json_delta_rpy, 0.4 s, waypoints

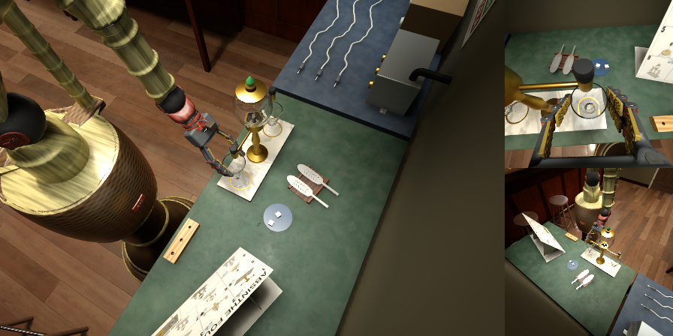R 442 233 1008, 64 -9 -77, -13 -99 1, 73. Base. Camera 727 -134 1862, -23 39 -89, 92 40 -6

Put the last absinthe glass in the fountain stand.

{"arm": {"position": {"x": 5.4, "y": 0.2, "z": -5.5}, "rotation": {"roll": 0.0, "pitch": -0.3, "yaw": 0.0}, "grip": 0.48}}
